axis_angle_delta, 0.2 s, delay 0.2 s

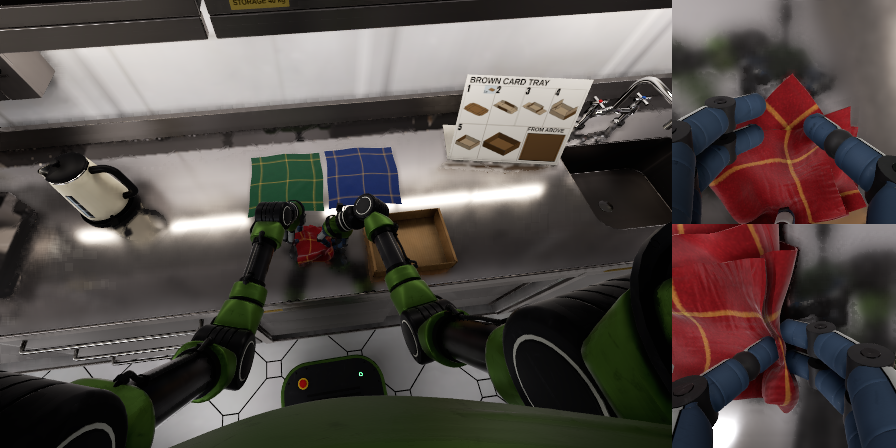R 518 -57 27, 2 17 -98, -13 -98 -17, 0, tips 0 -11 145, 12 5 147, -12 5 146. L 568 52 36, -1 1 -100, 84 -54 -1, 26, tips 0 22 145, 12 -20 146, -12 -21 146. Base. Camera 99 -10 928, 48 -7 -88, -15 -99 0

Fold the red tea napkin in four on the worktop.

right position: 0.0 0.0 0.0; thumb: 0.0 2.9 -1.7; index: 0.0 -2.4 -1.4; middle: 0.0 -2.4 -1.3
left position: 0.0 0.0 -1.7; rotation: -0.15 -0.39 0.91 0.1; gripper: 2.6; thumb: 0.0 0.0 0.0; index: 0.0 -0.1 0.0; middle: 0.0 0.0 0.0
base: 0.0 0.0 0.0
